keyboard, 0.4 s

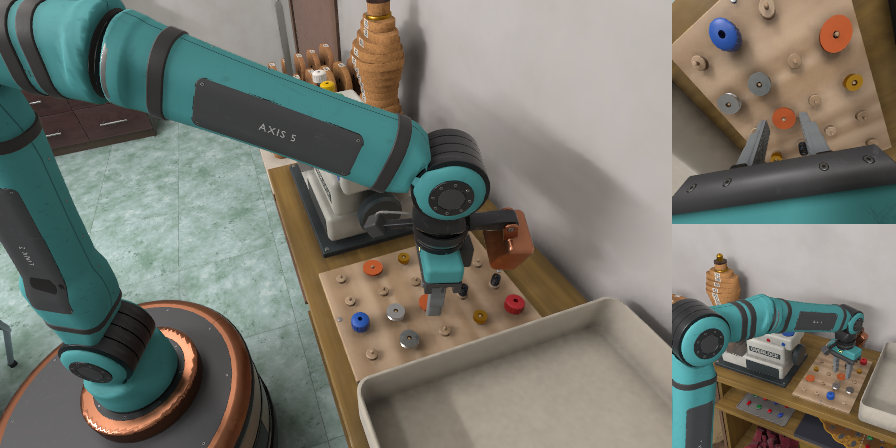R 106 499 373, 0 100 0, 2 0 100, 43. Camera 530, -5 67 74, 100 8 0

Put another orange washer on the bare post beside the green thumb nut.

> f6
